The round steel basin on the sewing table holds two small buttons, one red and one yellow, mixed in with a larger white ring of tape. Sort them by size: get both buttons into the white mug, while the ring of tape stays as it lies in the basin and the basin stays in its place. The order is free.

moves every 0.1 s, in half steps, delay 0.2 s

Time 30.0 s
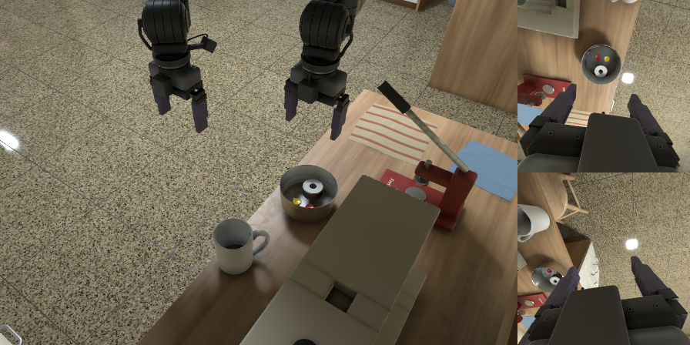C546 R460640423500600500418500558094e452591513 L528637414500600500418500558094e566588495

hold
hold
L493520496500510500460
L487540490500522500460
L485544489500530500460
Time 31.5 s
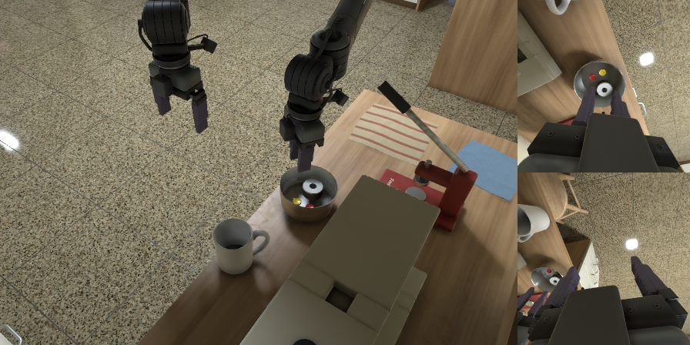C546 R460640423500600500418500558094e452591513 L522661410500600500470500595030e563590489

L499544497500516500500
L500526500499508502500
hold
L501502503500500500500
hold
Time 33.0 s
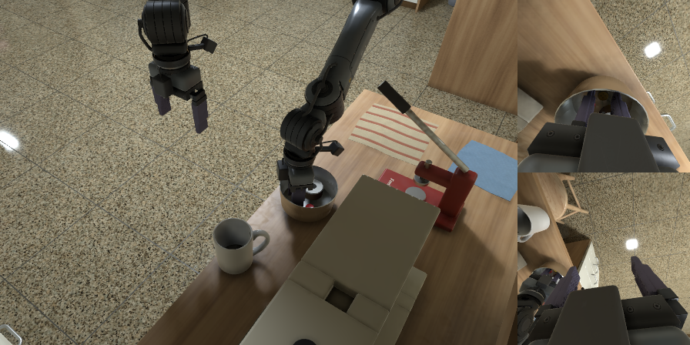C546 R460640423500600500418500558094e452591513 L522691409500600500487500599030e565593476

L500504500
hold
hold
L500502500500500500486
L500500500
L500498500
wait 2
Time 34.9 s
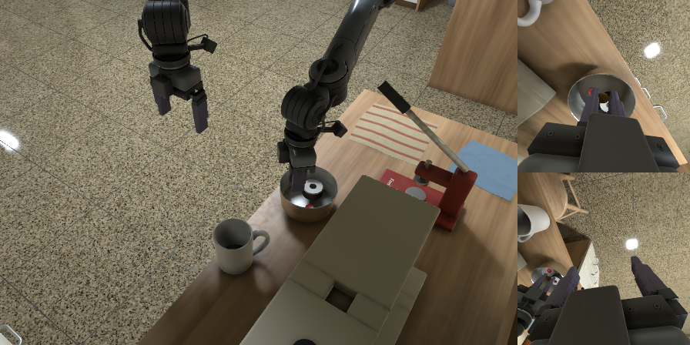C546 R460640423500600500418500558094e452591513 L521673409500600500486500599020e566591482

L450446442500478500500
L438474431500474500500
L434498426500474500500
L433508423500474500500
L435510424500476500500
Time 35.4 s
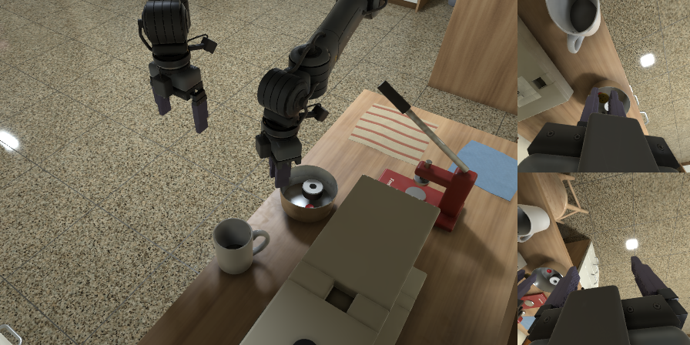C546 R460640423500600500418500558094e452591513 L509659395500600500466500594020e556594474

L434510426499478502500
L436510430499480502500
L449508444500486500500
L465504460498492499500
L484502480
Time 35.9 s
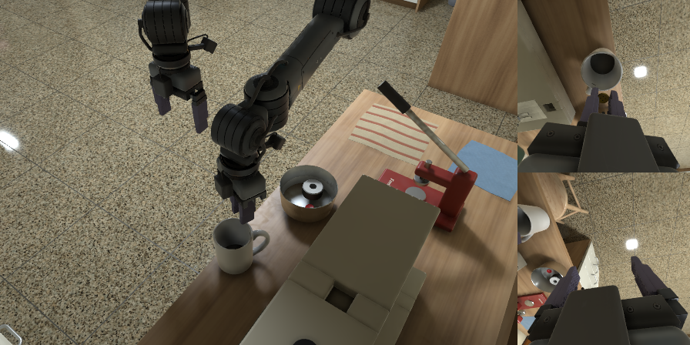C546 R460640423500600500418500558094e452591513 L491662375500600501447500585020e541593451

hold
hold
hold
L498522499
L498548499
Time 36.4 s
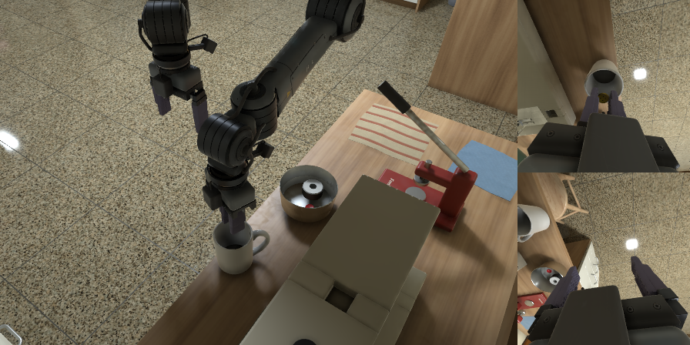C546 R460640423500600500418500558094e452591513 L488662371501600500445500583020e537591444

L500570500
L500582500
L500576500499500502500
L500562500499500502510
L500544500500500500504
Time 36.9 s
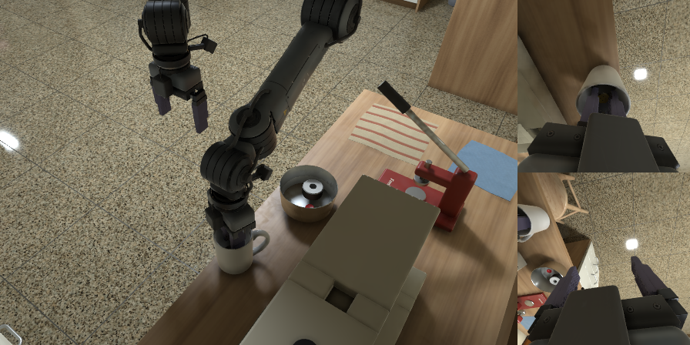C546 R460640423500600500418500558094e452591513 L487679371501600500445500583020e535589440

L501526498
hold
L500502500
hold
hold
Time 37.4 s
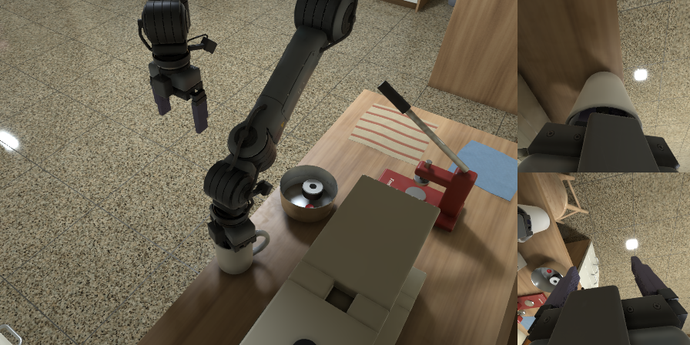C546 R460640423500600500418500558094e452591513 L487688371500600500445500583024e531586435

hold
hold
L500474500
L500444500
L502420501
L505408503500500500506
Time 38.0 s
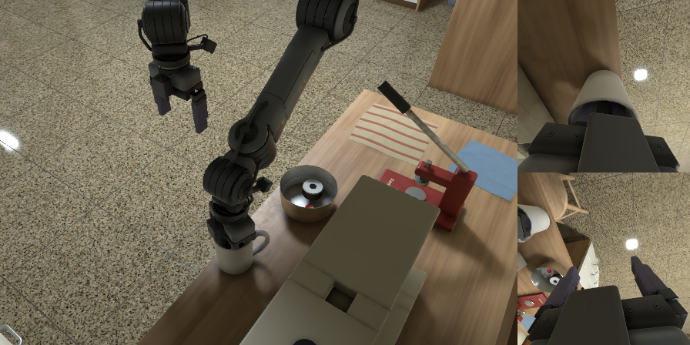C546 R460640423500600500418500558094e452591513 L487683371500600500445500583024e532587436

L521410516500494500500
L540424534500488500500
L563456551502482501500
L576486561502476501500
L580502566501474498500
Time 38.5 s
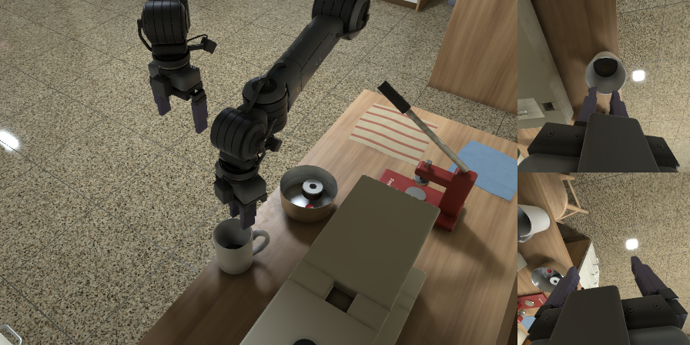C546 R460640423500600500418500558094e452591513 L494661376500600499440500580030e541592449

L582508567501472498500
L582508567500472500500
L582512567500474500500
L578524562500476500500
L570536555500480500500
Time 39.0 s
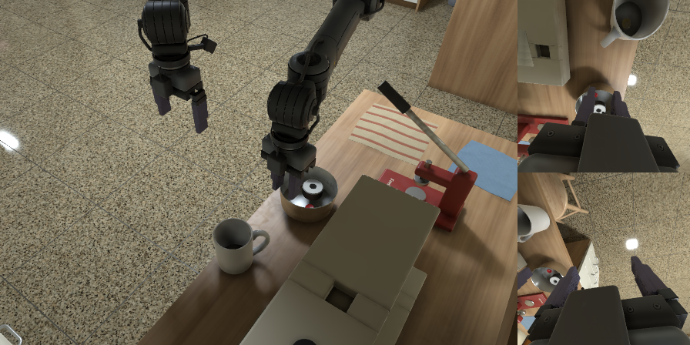C546 R460640423500600500418500558094e452591513 L516662394500600500421500562030e554594472

L548540541501486498500
L527540522e494496519
L512524507500498500500e489500508
L501508503
hold
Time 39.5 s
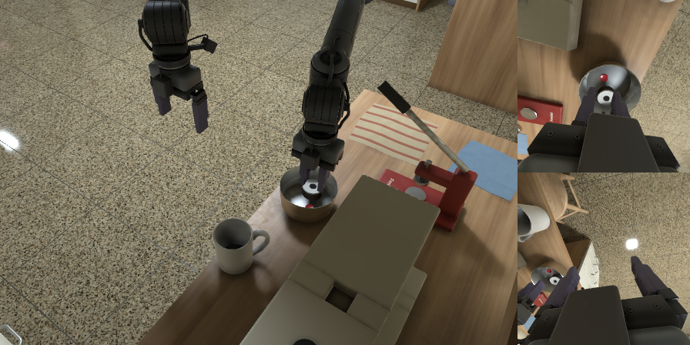C546 R460640423500600500418500558094e452591513 L530671405500600500414500551030e557591488

hold
L500518500
L500538500
L498556499
L498566499
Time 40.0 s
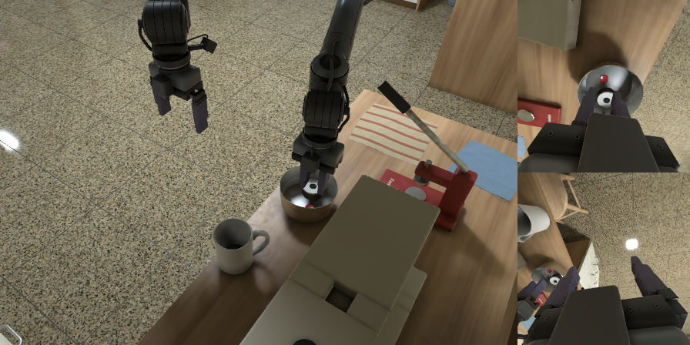C546 R460640423500600500418500558094e452591513 L530675405500600500414500550030e556592488

L498560499
L500546500
L500532500
L500520500
hold
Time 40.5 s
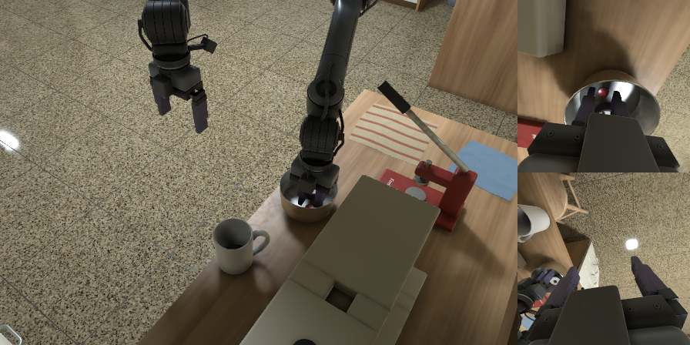C546 R460640423500600500418500558094e452591513 L530690405500600500414500550030e553593482

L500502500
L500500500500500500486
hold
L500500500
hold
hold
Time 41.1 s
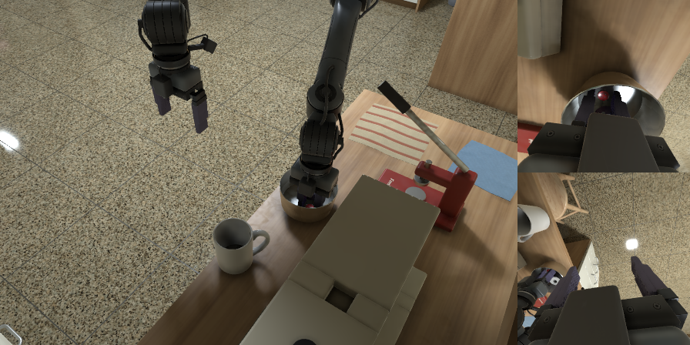C546 R460640423500600500418500558094e452591513 L530692405500600500414500550030e552593481

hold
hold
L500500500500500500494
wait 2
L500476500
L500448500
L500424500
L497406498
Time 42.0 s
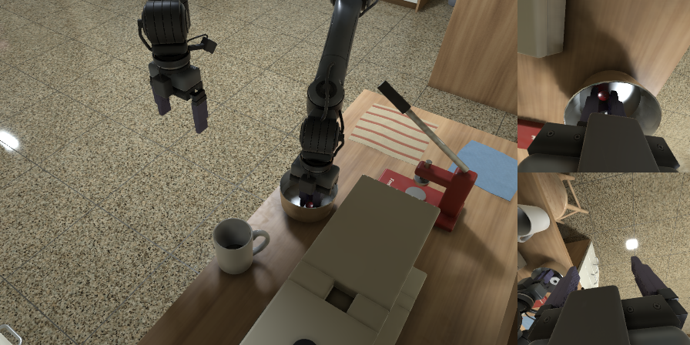C546 R460640423500600500418500558094e452591513 L530688405500600500414500550021e553593482

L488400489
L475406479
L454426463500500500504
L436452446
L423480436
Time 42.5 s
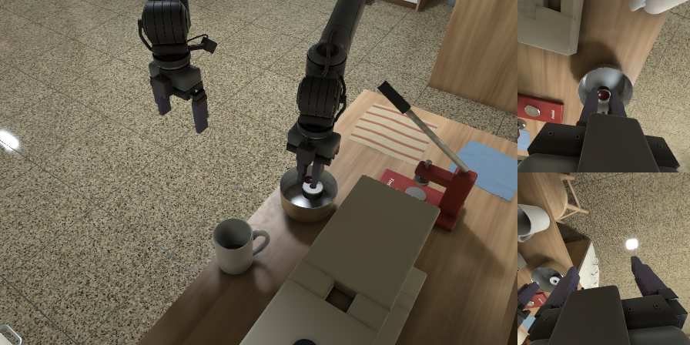C546 R460640423500600500418500558094e452591513 L524661400500600500414500550022e558592483

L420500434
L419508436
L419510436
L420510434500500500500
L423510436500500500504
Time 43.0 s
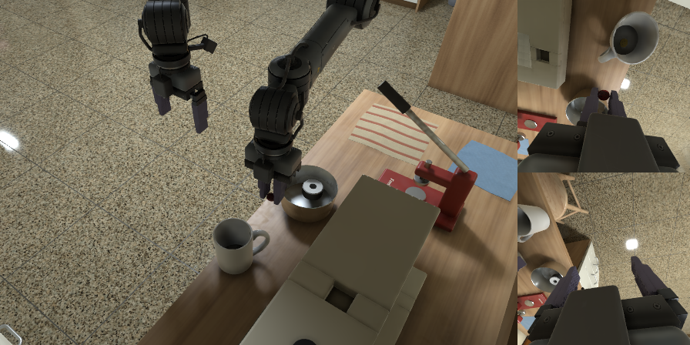C546 R460640423500600500418500558094e452591513 L504660385500600500414500550021e550595465

L437508449
L455504466
L479502484
hold
L500500500
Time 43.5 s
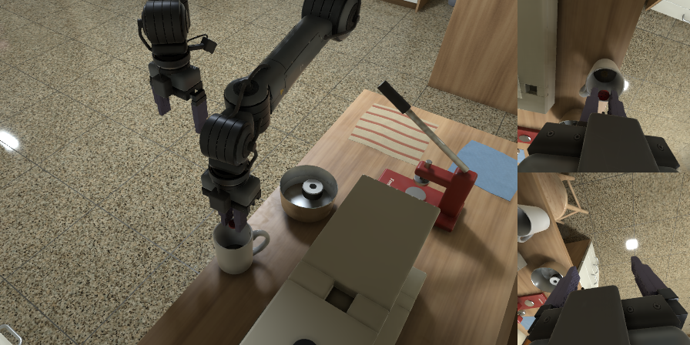C546 R460640423500600500418500558094e452591513 L487662371500600500414500550021e536591446

hold
hold
hold
hold
L500522500
L500548500
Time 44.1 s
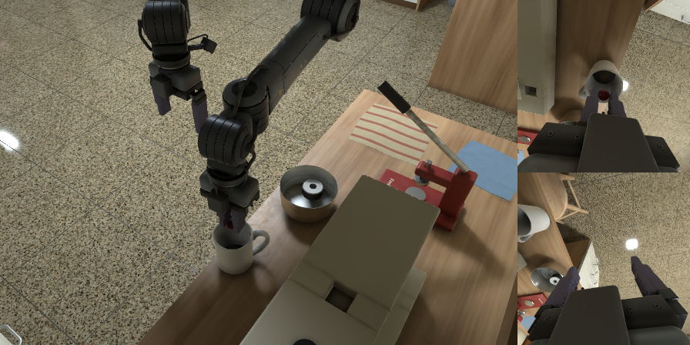C546 R460640423500600500418500558094e452591513 L487662371500600500414500550021e535591445

L499570502
L497582501
L497578501
L500564500499500502510
L500542500499500502504
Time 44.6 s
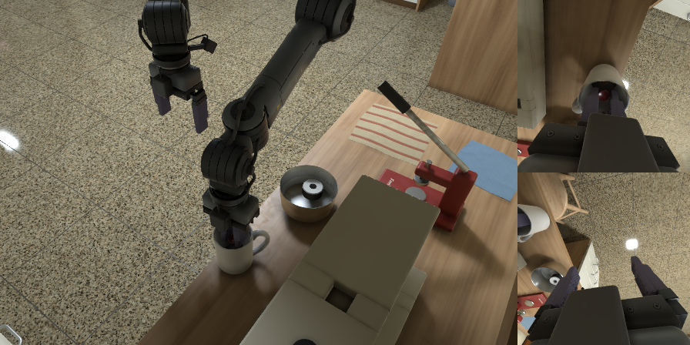C546 R460640423500600500418500558094e452591513 L487679371500600500414500550021e530588440

L500524500
L500512500
hold
hold
hold
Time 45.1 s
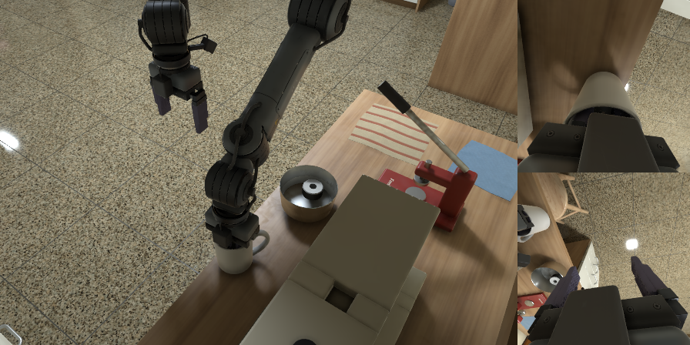C546 R460640423500600500418500558094e452591513 L487688371499600500414500550025e528586437

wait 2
L500472500
L500440500
L500416500
L500400500501500498540
L501392498501500498540
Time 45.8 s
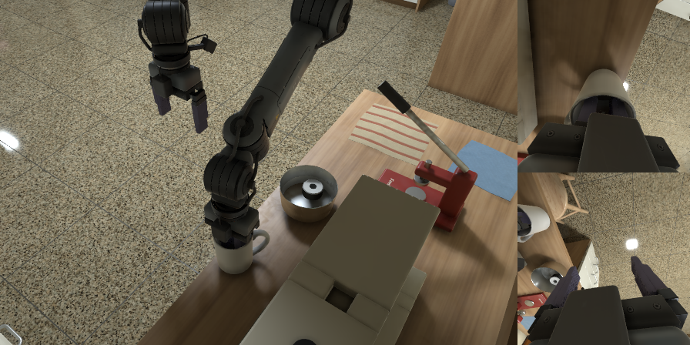C546 R460640423500600500418500558094e452591513 L487681371499600500413500550025e530588441

L500390500500500500540
L500390500500500500540
L500396500501500498540
L498416499501500498540
L498438499500500500540
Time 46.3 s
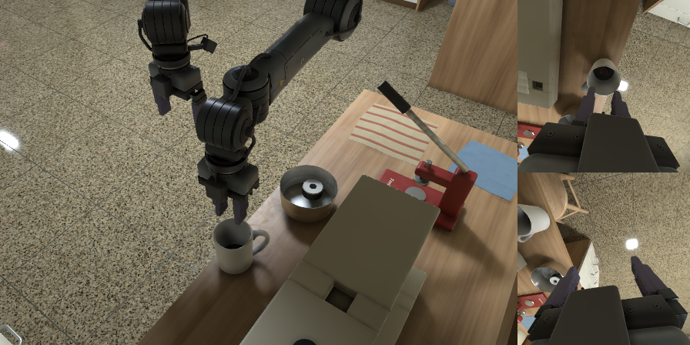C546 R460640423500600500418500558094e452591513 L487652371500600499414500550038e537591446

L500468500500500500529
L503490499
hold
L500500500
hold
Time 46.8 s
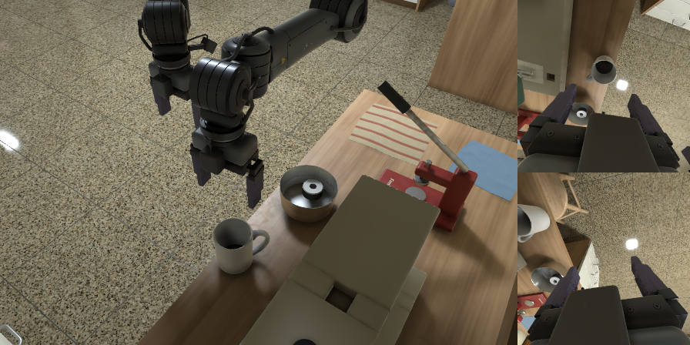C546 R460640423500600500418500558094e452591513 L487638371500600499413500550094e539591444

hold
hold
hold
hold
hold
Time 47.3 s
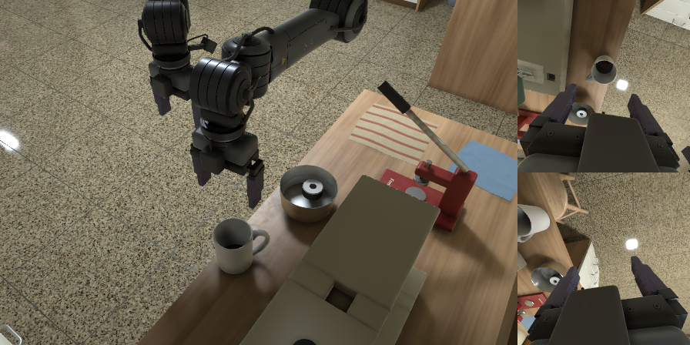C546 R460640423500600500418500558094e452591513 L487638371500600500413500550094e539591444

hold
hold
hold
hold
hold
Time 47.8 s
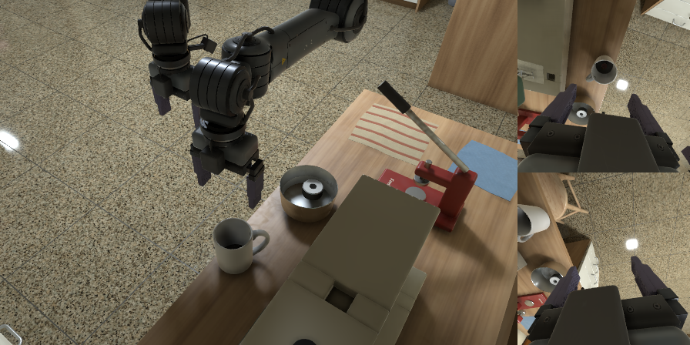C546 R460640423500600500418500558094e452591513 L487638371500600500413500550094e539591444

done
